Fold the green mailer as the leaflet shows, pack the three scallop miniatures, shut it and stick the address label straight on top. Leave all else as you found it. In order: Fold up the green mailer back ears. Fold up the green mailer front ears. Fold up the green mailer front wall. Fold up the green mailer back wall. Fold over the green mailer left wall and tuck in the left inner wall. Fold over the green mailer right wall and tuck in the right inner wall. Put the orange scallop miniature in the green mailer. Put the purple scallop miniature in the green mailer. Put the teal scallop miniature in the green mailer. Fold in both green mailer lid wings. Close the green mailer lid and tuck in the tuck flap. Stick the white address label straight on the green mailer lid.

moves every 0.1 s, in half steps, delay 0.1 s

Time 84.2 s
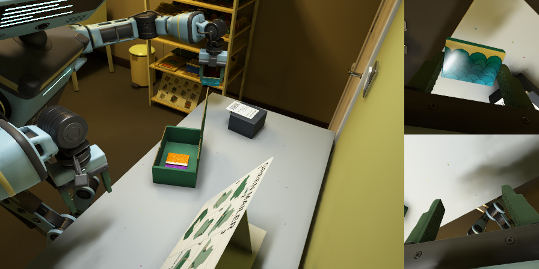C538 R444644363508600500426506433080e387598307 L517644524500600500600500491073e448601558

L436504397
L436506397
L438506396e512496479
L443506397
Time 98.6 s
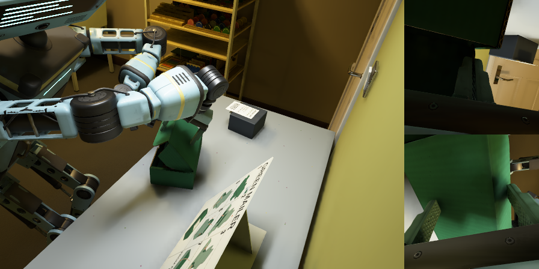C538 R490644428459591503409459507086e449594381 L491651456592538490510501600002e459608533

R507516497497500479500
R506512499
L503502501501498502516
R504504500501500497500
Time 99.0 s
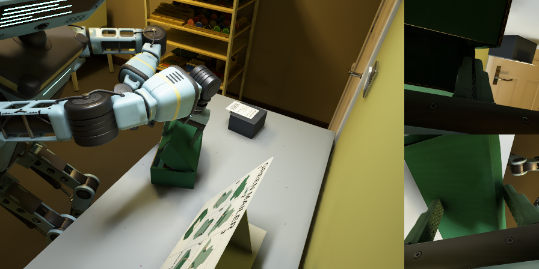C538 R491646428469595502405469507083e449593376 L491651456592539491509501600002e459608533

hold
hold
R502504499 L496498502
L481490502502502499500e501482497
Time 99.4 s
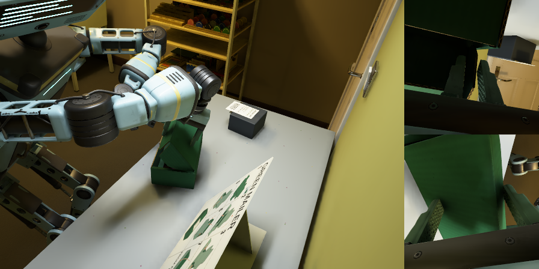C538 R491646428469595502405469507083e449593376 L492651456592539492508501600018e459608533

L462482504e502462490
L449478504e502446477
R502506499500500496495 L446476508e502436475
R500512500499500483500 L455474517e495440485
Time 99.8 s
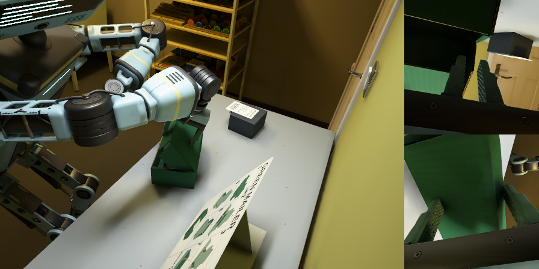C538 R491646428469595503405469507083e449593376 L483647457592539491510500600018e460601530

R497520499497500470493 L469474528502502504500e488440512
R496524500496500464500 L484474536507512519500e472444562
R494526501496500462500 L496478544512520534522e453446608
R496526500496500464497 L504478547514526540500
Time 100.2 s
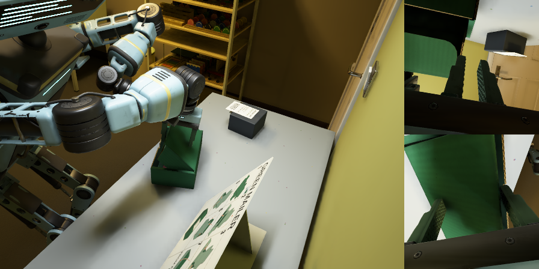C538 R490650428490600501401490508076e447590369 L477641463587548487516497599019e456588534

R496526500497500466500 L508480545516528539500
R496524500496500469503e488482479 L511480543518528538500
R494524501497500475518 L517482545520528537500
R487512501500500500500 L517482545521528535500e457500555
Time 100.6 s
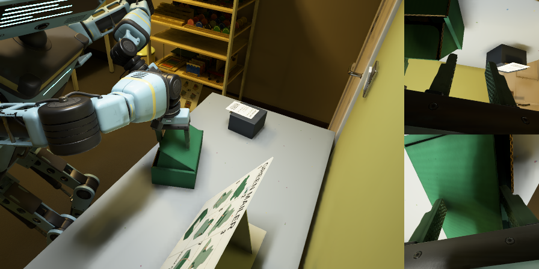C538 R488654428515599499402516508081e444587362 L479637474566572480537493593040e442580558

R483500501504500527508 L518484543522526532516e478516537
R483500501503498539500 L530496537518522520500e491520519
R485504501503498540500 L546508527514518507500
R489506501504500538500 L555512523520530500500
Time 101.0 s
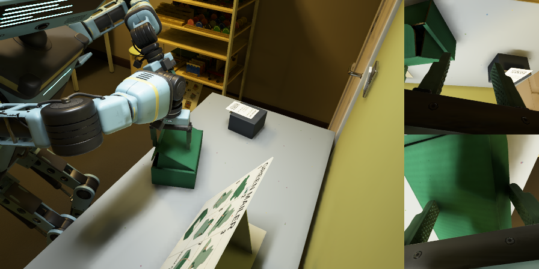C538 R486654428500600500400500508096e444587363 L484635482548586480554489583056e436582567

R491504500504500531494 L558512524527546496500
R487490500501498515500 L558512524532554492500
R474476501497500499478 L556512525532556487500
R452478505498500490500 L553510524531556486500e505502496
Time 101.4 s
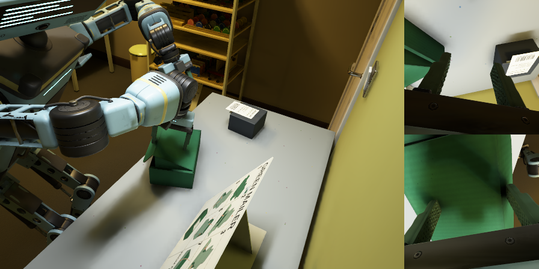C538 R483652428485599501401485507084e446591365 L497637487545588482577472557056e438584567

R435492506499500489500 L553510524529556482500e502502499
R443510505500500491500 L555510523527556478500
R468524502 L555512523525556477500
R484536503500500500500 L558512524521556475500
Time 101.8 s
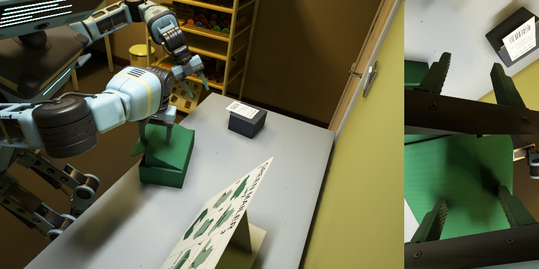C538 R472651429493600501401493508070e443586359 L509639492549585481587452513056e438586567

R494540501 L558510524518556472500
R498538501 L555510523517556470500
R500532500 L555510523512554470500e493524514
R500524500 L558512524508538479500e500516504
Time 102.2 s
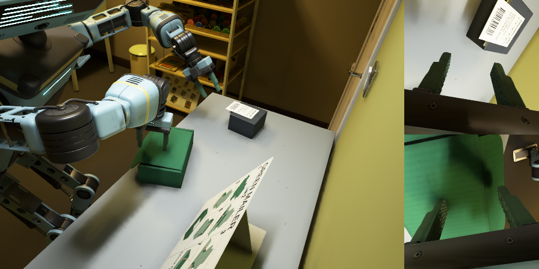C538 R470658429494600501400494508070e443589359 L521641497556577470572437472056e437591570

L555512523504520489500
L535508513502508495500
hold
hold
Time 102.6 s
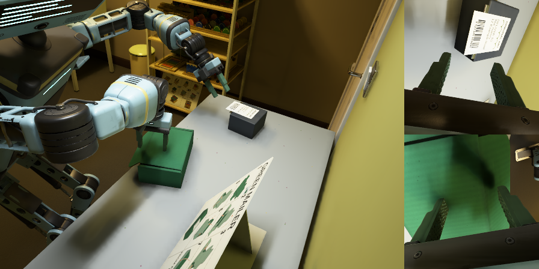C538 R470658429496600501400496508070e443589359 L530643501558573464562432461056e438594569

R504516498 L467490500495476513468
R508510498 L431480499489452527500
R525508497 L417474497483442530500
R542508496 L415478493481440531500
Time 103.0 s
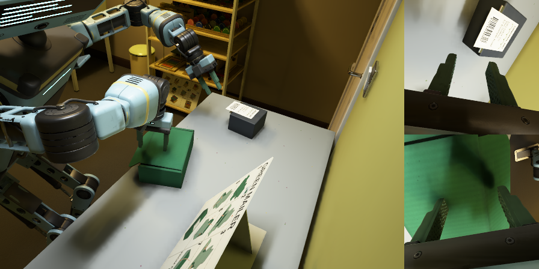C538 R471658429495600501400495508070e443589359 L520640501556578472576439480035e436592571

R548510495e508508518 L416482480476440529500e487470501
R547508496 L418486466474440525500
R533504495 L422492452471440523500
R516496497 L429496443470440521500
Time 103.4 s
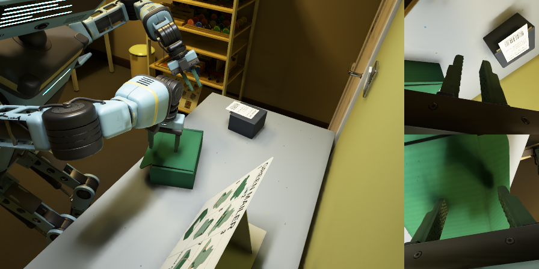C538 R480658429494600501401494508070e445590362 L501636495550584481585456527024e433586572

R510476498 L431496437467440515500
R510452498 L431496437466440512500
R513436500 L432498439464440508500e525500473
R517428499502500499460 L435498442464442504500e529502467
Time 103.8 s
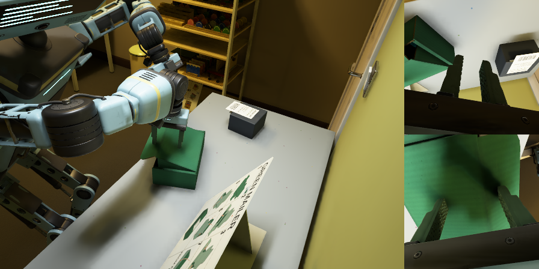C538 R482651428493600501401493508070e445588363 L486635482550585481567476571024e436583567

R512426488510500498460 L458500462477462502500
R503428474519500493460
R489444457525500493460 L499500498498498501500
R476462440527500492467 L500500500
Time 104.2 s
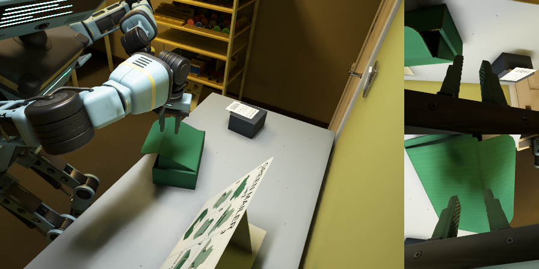C538 R484635424496599511400496507026e441582358 L479635476553583481549488586024e441583563

R468478431527502492500e439512394
R466486432527502492500
R477494456517500494500
hold
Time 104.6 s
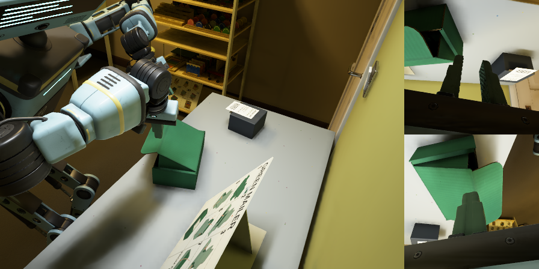C538 R478630410503595530400500508000e429585336 L479635475553583481549488586024e441583563

R501500502
hold
R497502499503500501500
R483524488515500499500
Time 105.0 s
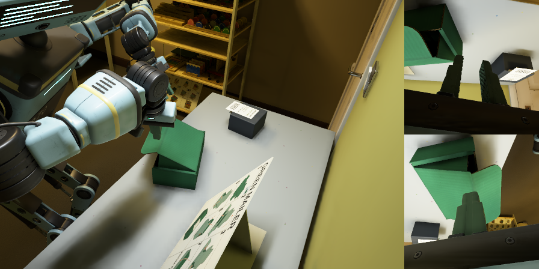C538 R477630410503595531400500508000e427586333 L479635476553583481549488586024e441583563

R467548478528502498500
R461560474534502497500
R461562478536502496500
R471568489538502496500
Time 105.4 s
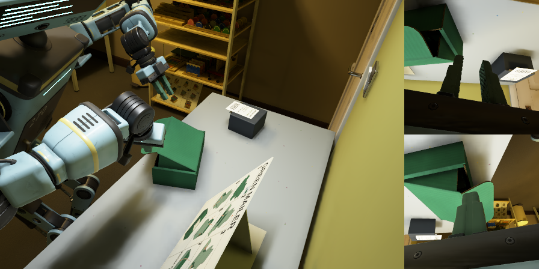C538 R471640406504587550400500509000e418596322 L479635475553583481549488586024e441583563

R481572498538502496500e448556465
R491574504536502496500
R497572512533502495500
R504548538523502498500
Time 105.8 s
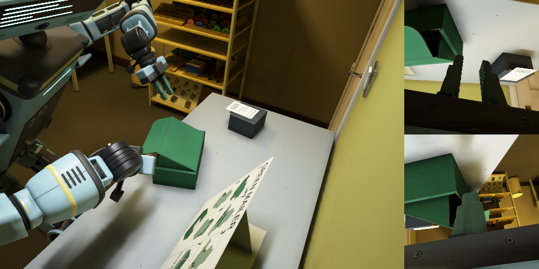C538 R467656406508569572401500510000e407609314 L479635476553583481549488586024e441583563

R508516560
R509496551
R505488524
R507478506
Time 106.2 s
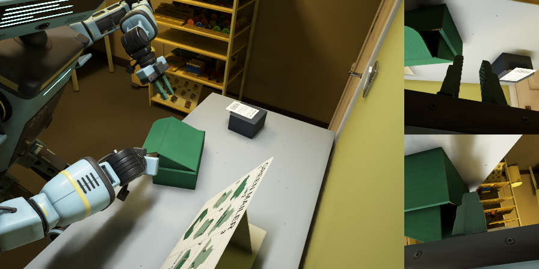C538 R468659415508564576401500511000e411614317 L479635476553583481549488586024e441583563

R509468500
R513464499
R513464499
R513464499e505480502
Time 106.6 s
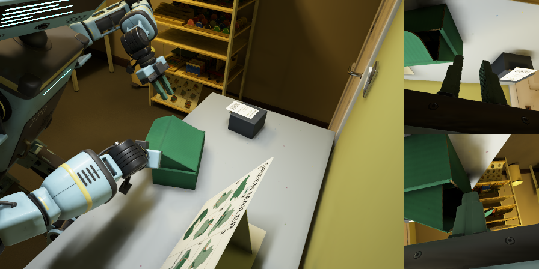C538 R470653415508564576401500511000e412612317 L479635476553583481549488586024e441583563

R514464498 L501502497499498498500
R517466499 L501512478491488485500
R519466498 L498526454478478468500
R521468497 L500532443473472457500
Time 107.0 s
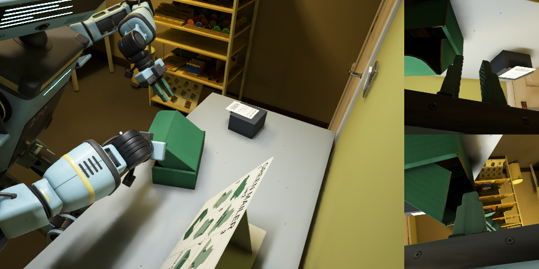C538 R474645415508564576401500511000e414608318 L479637472561577481543489590024e442584561

R522470496 L503532441472472454500
R523470498 L515532442475472452500e564558391
R522470499e507488506 L522528448479472455500e552546381
R514480498e507492506 L515518466486482469500e530524418
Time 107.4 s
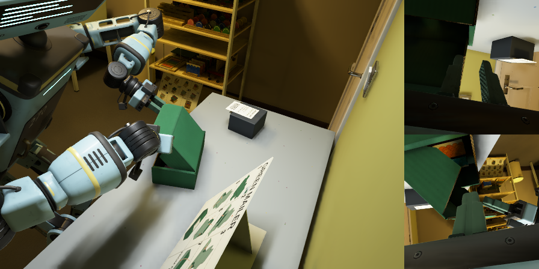C538 R479638415508564576401500511000e417606320 L481644460586548484520496598024e455594543

L503506488494494487500
L500498500
hold
hold
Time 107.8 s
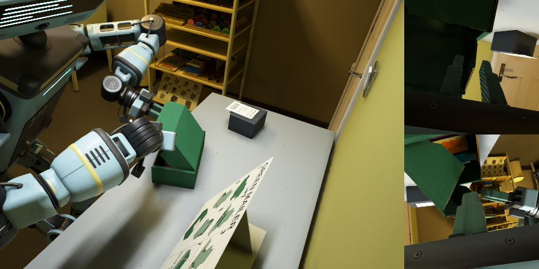C538 R480637414508564576401500511000e418605321 L482646457591539487515499599024e459598532

hold
L523510498501502502496
L545518497
L554522497501504502500e496506511
L549520497e497502508
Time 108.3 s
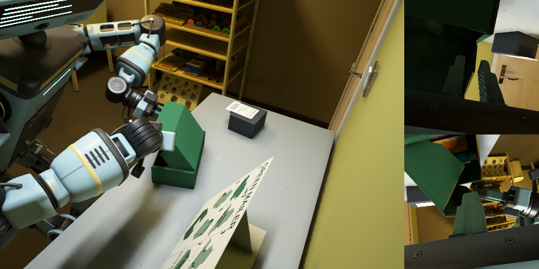C538 R480637414509564576401500511000e417605321 L487648457591540487515498599020e459599533

L530512497501502502500
L509506500501502502480
hold
hold
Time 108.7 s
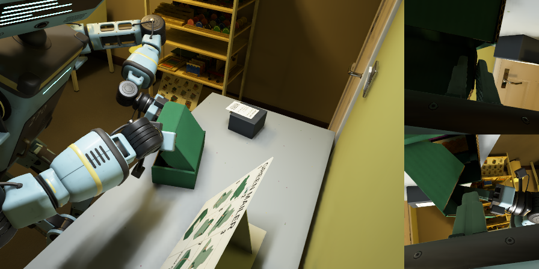C538 R480637414509564576401500511000e417605321 L494651456590541485517498598006e458599535

hold
L499500498500498500500
L498500496496494497500
R499498494 L497502495494492496500
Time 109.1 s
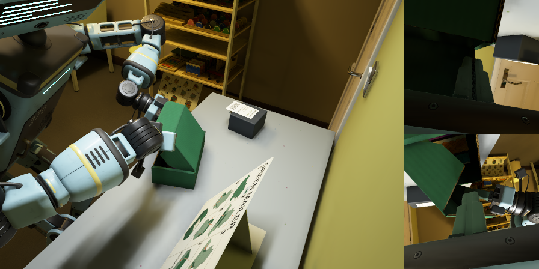C538 R480637414508564576401500511000e417605321 L494651456590541486516498599002e458599535

R497498460
R494492426
R501464427496498502500
R514434454486498504540
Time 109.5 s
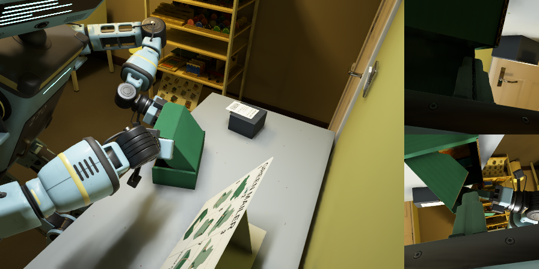C538 R479635404508565576401500511000e413605317 L494651456591539488513500599002e459600533

R526420490466496512540
R533426518448494520540
R534458555439494522540e601404616
R535492583437494521540
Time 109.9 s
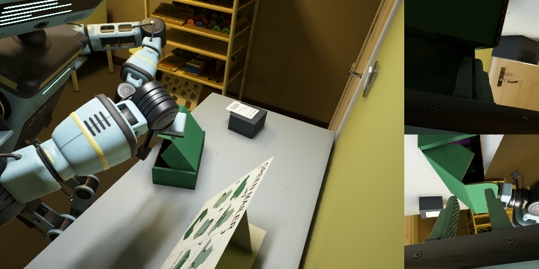C538 R485619403499583555401493509044e422594325 L494651456591539488513500599002e459600533

R532510591438494518540
R530514588443496516539
R523536573453496513500
R516562559467496509500
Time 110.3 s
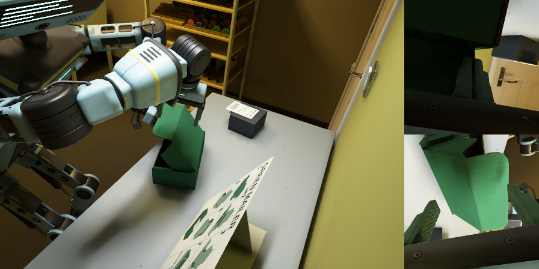C538 R492622421485598515402483510101e440580359 L494651456591539488513500599002e459601533

R510556535480498505500
hold
L499498498
hold
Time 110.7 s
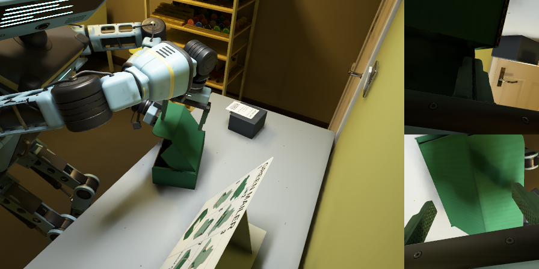C538 R493630427481598502402481511104e446582375 L494651456591539488513500599002e459601533

hold
hold
R496526500501502506500 L500500500
R490552498501504517500
R488566497505504533500
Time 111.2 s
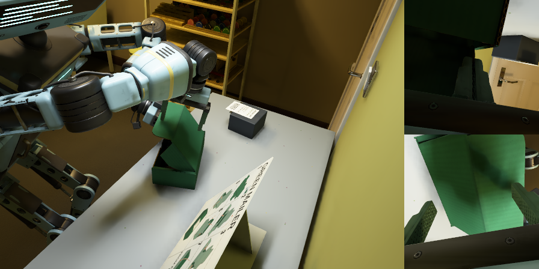C538 R493632427480598502403480511104e446583375 L494651456591539488513500599002e459601533

R489562501506500541489
R496544502503500521500
R503524501499500494488
R504518498498500481500
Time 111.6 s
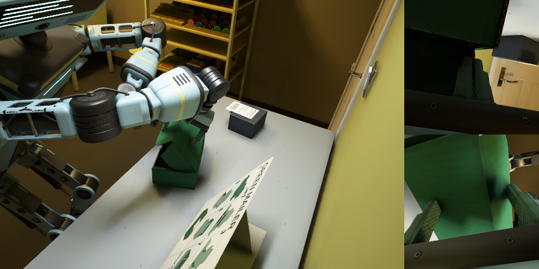C538 R491644427460591505409459512093e449594381 L494651456591539488513500599002e459601533

R504516498499500483500e495486476
R504514500499500489500
hold
R502504499
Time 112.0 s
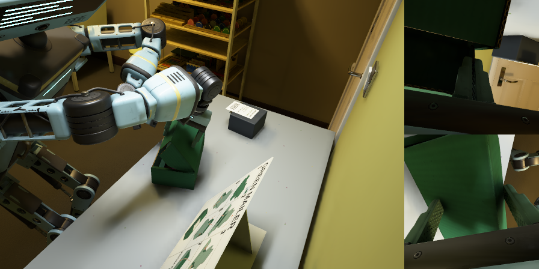C538 R492646427470595504406469512084e448591376 L494651456591539487514501599002e459601533

hold
L500500500500498500511
hold
hold
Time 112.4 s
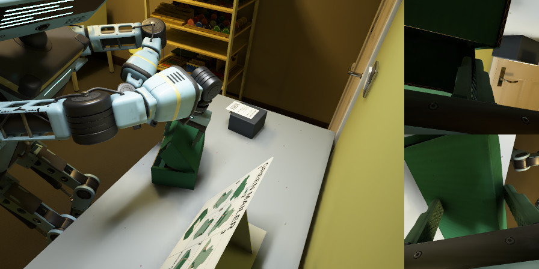C538 R492646427470595504406470512084e448591376 L494651456591539488513500599010e459601533

hold
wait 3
L500506500500502500500
L496510502503504501500
L483508506e499494498
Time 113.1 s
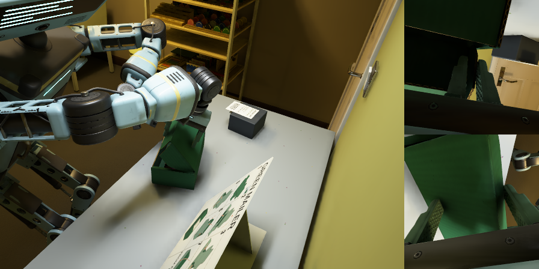C538 R492646427470595504405470512084e448591376 L494651456591539488513500599013e459602533

L469502505
L459498506
R502504499499500498494 L454496510502502504500
R500512500496500486500 L450484526512512521500
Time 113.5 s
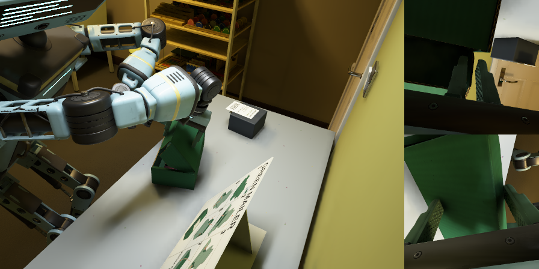C538 R492646427470595504405470512084e448591376 L487652457591539487515499599013e459601533

R496518500496500473497 L453472546524522542500
R492522502495500467500 L473462561530528550500e442414611
R492522502495500467497 L496458566529528548500e429420604
R496516500498500477500 L504470542519518531500e452452567
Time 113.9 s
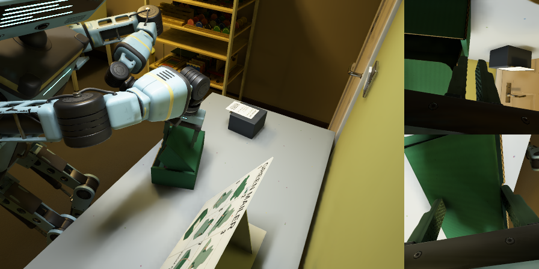C538 R491649427487599502402487513076e446588369 L479647466576563483530490595013e452590548

L502488514e482484524
L503500501502502504500
hold
hold
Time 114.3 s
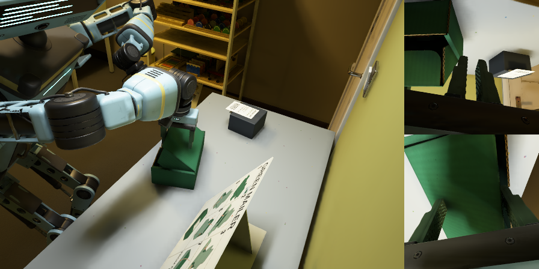C538 R490651427498600501401497513074e445586366 L479643471565574483539487591013e445584556

R497510499497500488500 L500500500
R494520501494500474503
R492524502495500469500
R492522502497500475518
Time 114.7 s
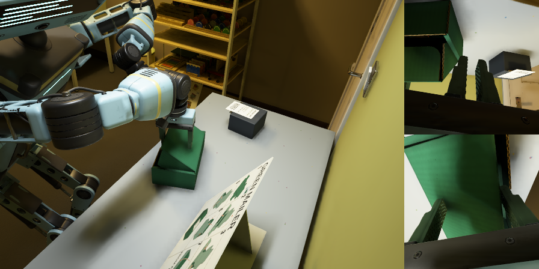C538 R490653427507600499401508513074e444585364 L479643471565574483539487591013e445584556

R486510502500500500500
R481498502504500527505
R482496504505500540500
R486500502505500540500
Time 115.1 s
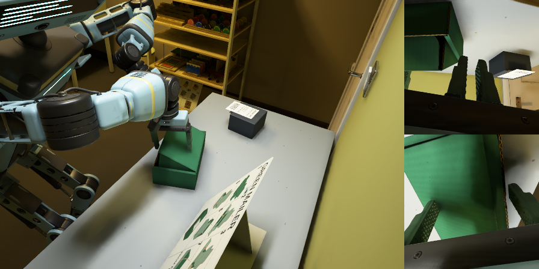C538 R487655428509600499401509513097e444585363 L479643471565574483539487591013e445584556

R490502502505498535500
R494502501505498531500
hold
R496504502502500508500
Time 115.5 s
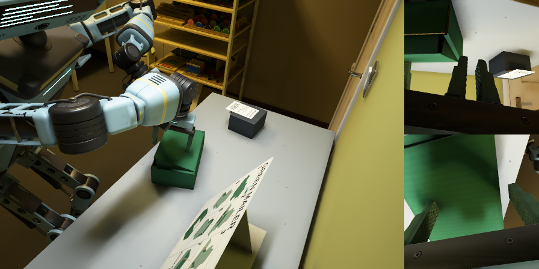C538 R485654428485599502402484513096e446590366 L479643471565574483539487591013e445584556

hold
hold
R492488502498500496494 L515480524510514513527e472476531
R486472502498500492474 L529460548518528525540e449464551
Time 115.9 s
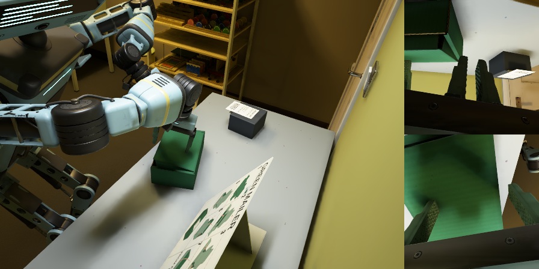C538 R485654428482598503403482513096e446591367 L479643471565574483539487591013e445584556

R463470506499500489500 L540464548516530519537e457478545
R435486508499500487500 L552490535512526507500
R439504506498500490500e485476476 L560506529520532500500
R460522505499500494500e492490488 L563510530529548495500
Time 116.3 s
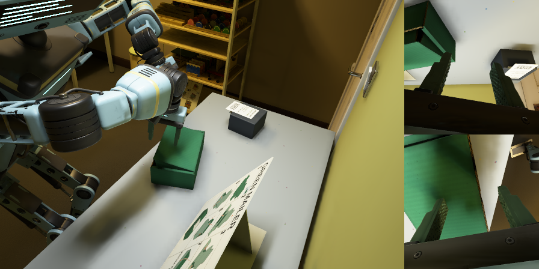C538 R477650429490599502401490513070e443585362 L487637480551584481558483579055e438580565

R480534505 L563508530533558491500
R492540502 L561510531536562488500
R497540499 L561510531534562484500
R498534501 L560508529530562479500e500508504
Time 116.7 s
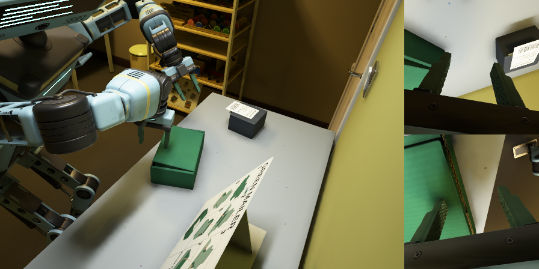C538 R471656430493600501401493513070e443585360 L501639487548585481582464544055e438582565

R498522501 L561508531528562476500
L563508530527562472500
R498512501499500503500 L562512528523560469500
L562510528519560469500
